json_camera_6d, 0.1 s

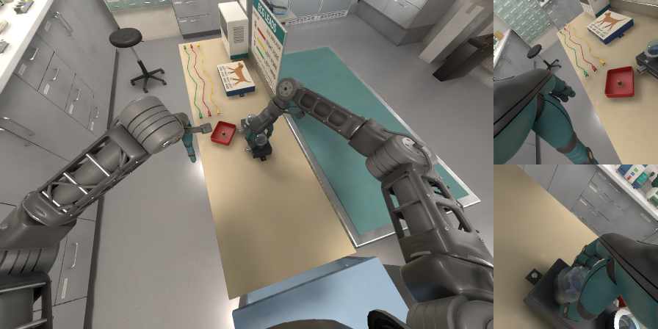R 56 -101 686, 1 46 89, -90 39 -19, 51, tips 15 14 124, 24 80 125, 6 80 125, -10 40 63. L -171 -67 498, 0 46 89, 29 85 -44, 96, tips 15 12 123, 21 -106 124, 4 -106 125, -13 -107 122. Camera 623, 0 -46 -89
{"right": {"position": [0.056, -0.101, 0.686], "rotation": [0.436, 0.798, -0.416, -0.900, 0.390, -0.194], "gripper": 0.051, "thumb": [0.015, 0.014, 0.124], "index": [0.024, 0.080, 0.125], "middle": [0.006, 0.080, 0.125], "ring": [-0.010, 0.040, 0.063]}, "left": {"position": [-0.171, -0.067, 0.498], "rotation": [0.958, -0.255, 0.133, 0.287, 0.849, -0.444], "gripper": 0.096, "thumb": [0.015, 0.012, 0.123], "index": [0.021, -0.106, 0.124], "middle": [0.004, -0.106, 0.125], "ring": [-0.013, -0.107, 0.122]}}

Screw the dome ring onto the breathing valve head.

{"right": {"position": [0.057, -0.102, 0.685], "rotation": [0.006, 0.888, -0.460, -1.000, 0.006, -0.002], "gripper": 0.036, "thumb": [0.019, 0.057, 0.110], "index": [0.022, 0.056, 0.120], "middle": [0.006, 0.058, 0.118], "ring": [-0.010, 0.040, 0.060]}, "left": {"position": [-0.171, -0.067, 0.498], "rotation": [0.958, -0.255, 0.133, 0.287, 0.849, -0.444], "gripper": 0.096, "thumb": [0.015, 0.012, 0.123], "index": [0.021, -0.106, 0.124], "middle": [0.004, -0.106, 0.125], "ring": [-0.013, -0.107, 0.122]}}
